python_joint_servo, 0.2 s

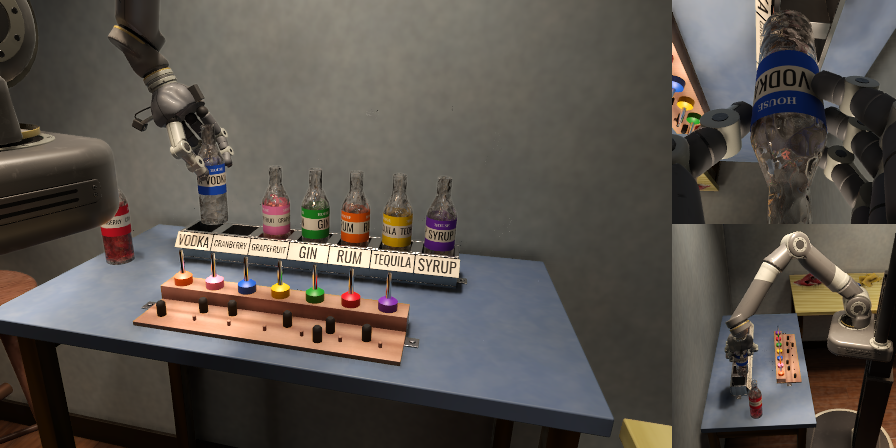R joints -9 43 34 101 -77 77 31, 561 205 211, 17 -42 -89, 94 34 2, 51, tips 0 -34 175, 30 29 177, 0 40 179, -30 27 177. Torso joints 875. Camera -139 -516 406, 82 48 -31, 51 -86 1
arm.servo_j([-0.164, 0.742, 0.600, 1.768, -1.351, 1.350, 0.547])
arm.gripper.move(0.051)
arm.move_thumb(0.000, -0.034, 0.175)
arm.move_index(0.030, 0.029, 0.177)
arm.move_middle(0.000, 0.040, 0.179)
arm.move_ring(-0.030, 0.027, 0.177)
torso.move(0.875)

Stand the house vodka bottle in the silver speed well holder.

arm.servo_j([-0.240, 0.808, 0.578, 1.651, -1.345, 1.417, 0.539])
arm.gripper.move(0.036)
arm.move_thumb(0.000, -0.014, 0.170)
arm.move_index(0.030, 0.021, 0.175)
arm.move_middle(0.000, 0.022, 0.175)
arm.move_ring(-0.030, 0.020, 0.175)
